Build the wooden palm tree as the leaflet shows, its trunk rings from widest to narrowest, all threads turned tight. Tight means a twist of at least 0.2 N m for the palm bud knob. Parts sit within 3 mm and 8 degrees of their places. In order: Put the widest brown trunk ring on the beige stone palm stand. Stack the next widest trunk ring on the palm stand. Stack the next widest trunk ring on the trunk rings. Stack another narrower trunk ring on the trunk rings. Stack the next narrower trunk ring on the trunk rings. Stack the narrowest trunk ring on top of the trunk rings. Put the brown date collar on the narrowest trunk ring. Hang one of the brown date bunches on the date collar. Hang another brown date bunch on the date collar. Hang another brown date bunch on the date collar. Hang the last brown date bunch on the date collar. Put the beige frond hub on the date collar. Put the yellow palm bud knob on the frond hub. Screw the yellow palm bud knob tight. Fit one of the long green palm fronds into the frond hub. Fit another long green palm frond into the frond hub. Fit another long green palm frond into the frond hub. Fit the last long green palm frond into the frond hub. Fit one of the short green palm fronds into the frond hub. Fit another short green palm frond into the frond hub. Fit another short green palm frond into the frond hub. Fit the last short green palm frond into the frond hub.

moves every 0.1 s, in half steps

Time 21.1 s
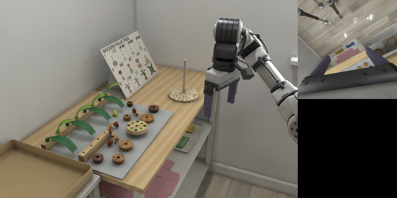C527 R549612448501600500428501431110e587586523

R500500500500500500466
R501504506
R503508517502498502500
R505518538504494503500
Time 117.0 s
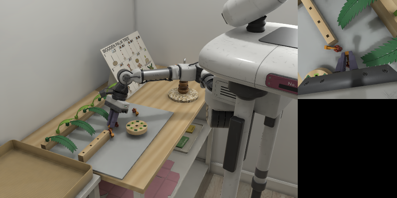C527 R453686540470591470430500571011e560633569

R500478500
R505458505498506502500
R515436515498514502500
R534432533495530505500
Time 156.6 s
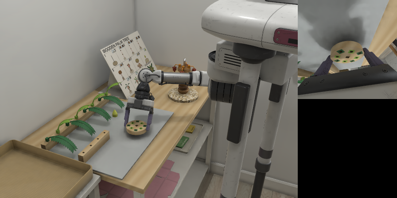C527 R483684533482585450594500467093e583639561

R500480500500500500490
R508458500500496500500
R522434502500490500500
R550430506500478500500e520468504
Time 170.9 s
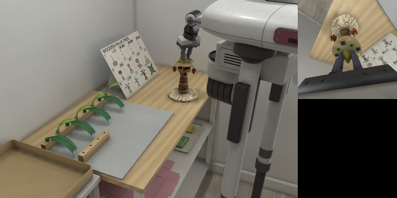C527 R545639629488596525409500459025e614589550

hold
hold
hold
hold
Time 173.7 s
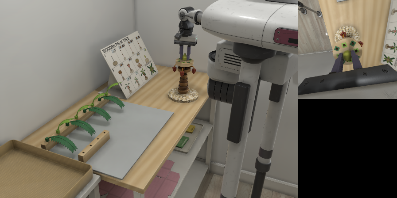C527 R545640629500600500410500545025e600585557

R500500500500610502500
R498500500500612502500
R498500500500612502500
R498500500500610502500
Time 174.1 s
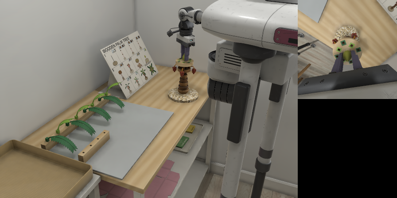C527 R545640629501600500469500595025e599582557

R498500500502610502500
R498498500502610502500
R498498500502610502500
R498498500500610502500
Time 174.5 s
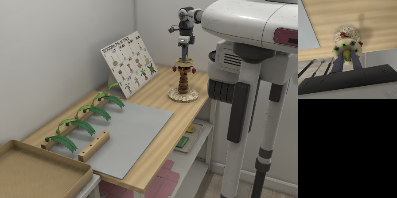C527 R545640629500600500545500589025e598579556

R498498500500612502500e498492498
R498498500502612502500
R498498500500610502500
R498498500500610502500e498498500
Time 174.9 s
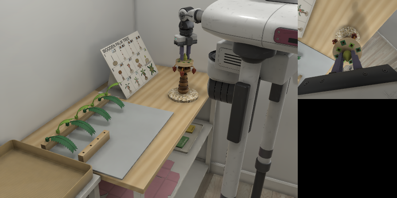C527 R545640629500600500592500540025e597577556

R498498500500610502500e504512503
R498498500500612502500
R498498500500612502500e500500500
R498498500500610502500e502506500
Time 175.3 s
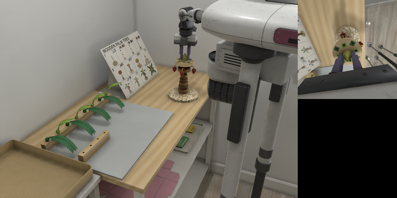C527 R545640629500600500589499454025e597577556

R498498500500610502500
R498498500502610502500
R498498500502612502500e504504501
R498498500502612502500
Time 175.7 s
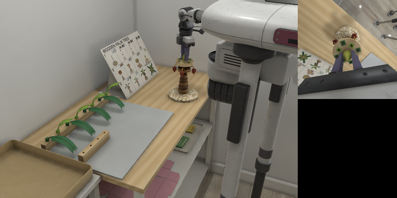C527 R545640629501600500530500404025e597577556

R498498500500610502500
R498498500502610502500
R498498500502588502500
R498498500500546502500
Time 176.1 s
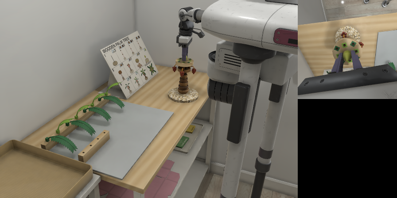C527 R545640629500600500463500407025e596575555

hold
hold
R498498500500498500511
hold
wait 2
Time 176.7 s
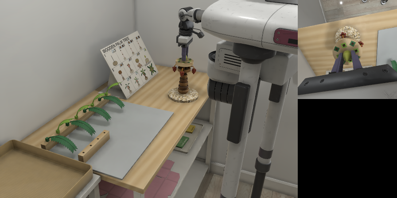C527 R545640629501600500462500408025e596574555

hold
hold
R502500500500498500500
R502502500500484500500
R502502500500466500500
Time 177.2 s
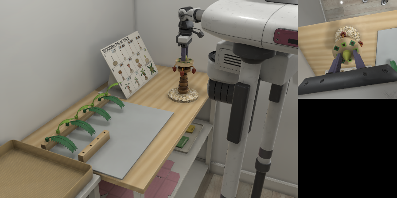C527 R545640629500600500463500407036e596575555

R502502500500432500500
R502500500500404500500
R500500500500388500500
R500500500500384498500
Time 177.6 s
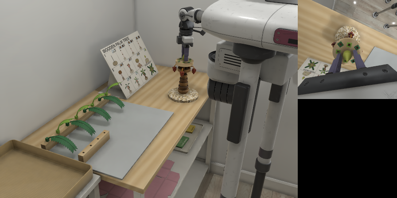C527 R545640629500600500526500403036e598578556

R500500500500384498500
R500500500500386500500
R500500500500386500500
R500500500500384498500
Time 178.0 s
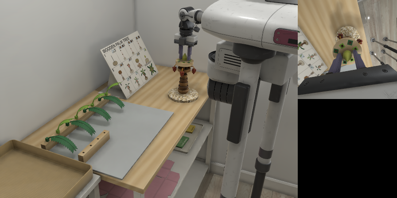C527 R545640629500600500583500444036e599581557

R500502500500384498500
R500500500500384500500
R500500500500384500500
R500500500500386500500
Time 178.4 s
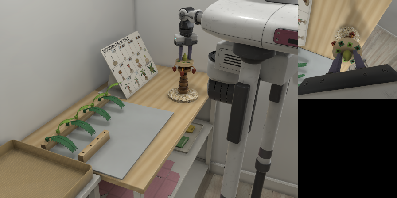C527 R545640629500600500594500533036e599585557

R500500500500386498500
R500500500500384500500
R500500500500384500500
R500500500500384500500
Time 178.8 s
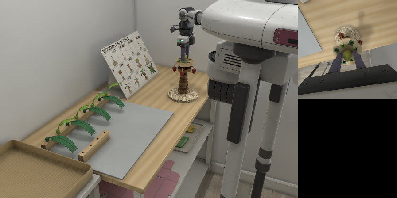C527 R545640629500600500540500592036e600588558

R500500500500384498500
R500500500500386498500
R500502500500386500500
R500502500500384500500
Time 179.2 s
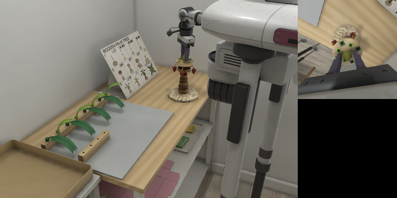C527 R545640629500600500461500592036e600590558

R500500500500384500500
R500500500500384498500
R500500500500386498500
R500500500500392500500
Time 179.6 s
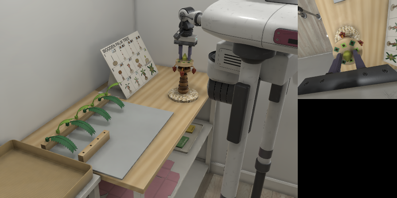C527 R545640629500600500410500543036e600592559

R500500500500430500500
R500500500500472500500
hold
R500500500500500500464
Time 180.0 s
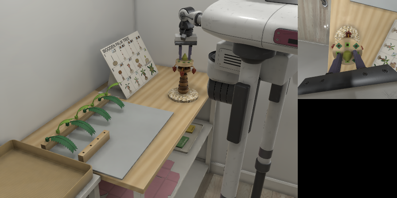C527 R545640629500600500400500503036e600592559

hold
hold
hold
hold
hold
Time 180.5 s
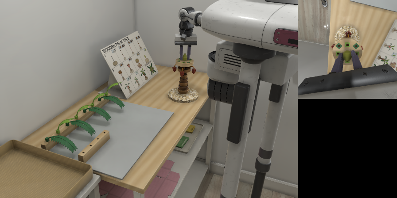C527 R545640629500600500400500503025e600592559

R500500500500508500500
R500500500500544500500
R500500500500584500500
R500500500500606500500
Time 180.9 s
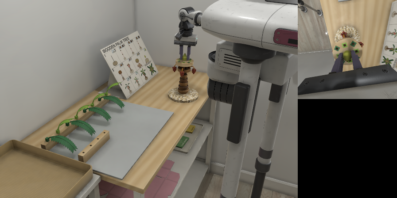C527 R545640629500600500409500541025e600592559

R500500500500610502500
R500500500500610502500
R500500500500610502500
R500500500500612500500
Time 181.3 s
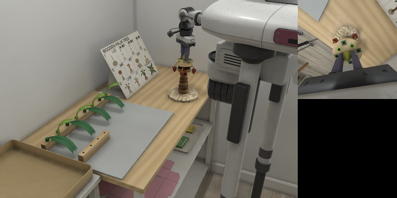C527 R545640629500600500464500593025e600590558

R500500500500612500500
R500498500500610502500
R500498500500610502500
R500498500500612500500e500496498
